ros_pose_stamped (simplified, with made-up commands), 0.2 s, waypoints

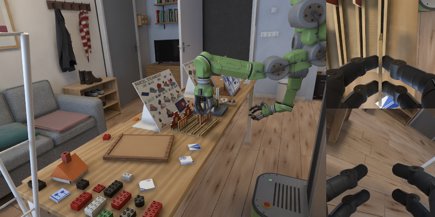R 322 -363 636, 88 -22 -42, 5 -84 55, 29, tips 18 -23 147, 18 22 147, -18 22 147, -18 -22 147. L 466 322 876, 0 0 -100, -99 11 0, 0, tips 19 6 146, 18 -8 146, -18 -7 147, -18 7 146. Base. Camera 130 1302 1278, 47 -81 -34, -87 -48 -7
right_pose: {position: {x: 0.3217, y: -0.3633, z: 0.6360}, orientation: {x: 0.826, y: 0.168, z: 0.486, w: 0.232}}
right_gripper: {position: 0.0294}
right_thumb: {thumb_x: 0.0184, thumb_y: -0.0230, thumb_z: 0.1465}
right_index: {index_x: 0.0184, index_y: 0.0224, index_z: 0.1466}
right_middle: {middle_x: -0.0184, middle_y: 0.0224, middle_z: 0.1466}
right_ring: {ring_x: -0.0184, ring_y: -0.0225, ring_z: 0.1466}
left_pose: {position: {x: 0.4664, y: 0.3217, z: 0.8757}, orientation: {x: -0.669, y: 0.743, z: -0.001, w: 0.002}}
left_gripper: {position: 0.0000}
left_thumb: {thumb_x: 0.0186, thumb_y: 0.0064, thumb_z: 0.1463}
left_index: {index_x: 0.0184, index_y: -0.0077, index_z: 0.1461}
left_middle: {middle_x: -0.0184, middle_y: -0.0070, middle_z: 0.1466}
left_ring: {ring_x: -0.0184, ring_y: 0.0070, ring_z: 0.1461}
base: {forward: 0.0000, left: 0.0000, turn_left: 0.000}

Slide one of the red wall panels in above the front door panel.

right_pose: {position: {x: 0.3213, y: -0.3633, z: 0.6362}, orientation: {x: 0.824, y: 0.172, z: 0.486, w: 0.234}}
right_gripper: {position: 0.0299}
right_thumb: {thumb_x: 0.0184, thumb_y: -0.0229, thumb_z: 0.1466}
right_index: {index_x: 0.0184, index_y: 0.0227, index_z: 0.1467}
right_middle: {middle_x: -0.0184, middle_y: 0.0227, middle_z: 0.1467}
right_ring: {ring_x: -0.0184, ring_y: -0.0228, ring_z: 0.1467}
left_pose: {position: {x: 0.4928, y: 0.2780, z: 0.9483}, orientation: {x: -0.669, y: 0.743, z: 0.001, w: 0.003}}
left_thumb: {thumb_x: 0.0185, thumb_y: -0.0102, thumb_z: 0.1376}
left_index: {index_x: 0.0184, index_y: 0.0145, index_z: 0.1336}
left_middle: {middle_x: -0.0184, middle_y: 0.0181, middle_z: 0.1322}
left_ring: {ring_x: -0.0184, ring_y: -0.0160, ring_z: 0.1332}
base: {forward: 0.0000, left: -0.0003, turn_left: 0.000}
